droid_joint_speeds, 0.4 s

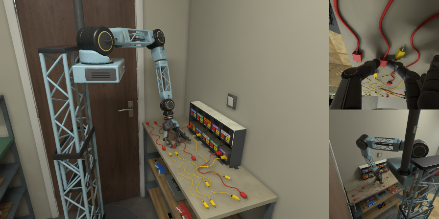R joints -53 84 -19 108 27 -2 0, 493 165 27, 14 -35 -93, 92 39 -1, 15, tips 0 -23 175, 30 125 157, 0 16 177, -30 118 163. Torso joints 953. Base. Camera 285 -1076 737, 11 94 -34, 99 -11 2

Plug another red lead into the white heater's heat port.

[0.01, -0.18, -0.01, 0.19, -0.24, -0.19, -0.21, 1.00, 0.000, 0.000, 0.000, 0.000, 0.000, 0.000, 0.000, 0.000, 0.000, 0.000, 0.000, 0.000, 0.000, 0.000, 0.000, 0.000]
